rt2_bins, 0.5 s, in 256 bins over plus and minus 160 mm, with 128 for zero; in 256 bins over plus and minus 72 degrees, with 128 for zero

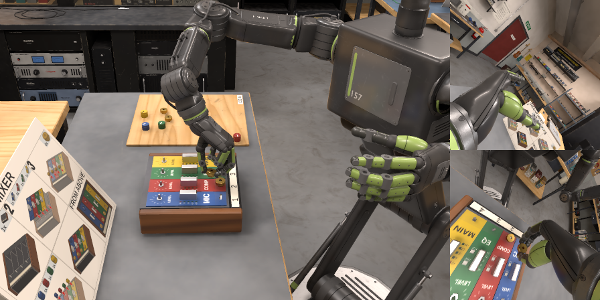R 464 -141 135, 22 4 -97, -75 64 -15, 17, tips 15 30 124, 24 62 125, 6 62 125, -10 42 56, -22 42 51. L 470 255 419, 63 -77 9, -76 -64 -13, 96, tips 15 12 123, 21 -106 124, 4 -106 125, -13 -107 122, -28 -104 102. Base. Camera 951 600 782, -48 -68 -55, -82 57 2

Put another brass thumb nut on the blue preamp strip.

0 127 158 120 124 149 146 249 128 128 128 128 128 128 128 128 128 128 128 128 128 128 128 128 129 128 128 128 128 0 128 128 128 128 128 128 128 128 128 128 128 128 128 128 128 128 128 128
